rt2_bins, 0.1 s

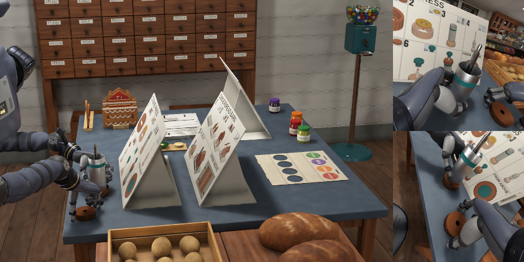R 372 -45 838, 0 0 -100, 50 87 0, 84, tips 15 -3 125, 24 96 125, 6 96 125, -10 40 66, -21 39 59. L 371 108 879, 41 -71 -57, -90 -43 -11, 47, tips 15 -15 124, 21 -77 125, 4 -77 125, -13 -74 121, -27 -88 110. Camera 958 -1598 1731, -13 92 -36, 99 14 -1

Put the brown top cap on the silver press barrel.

0 128 128 128 128 128 128 58 128 129 128 128 127 128 128 128 128 128 128 128 128 128 128 128 128 128 128 128 128 169 128 128 128 128 128 128 128 128 128 128 128 128 128 128 128
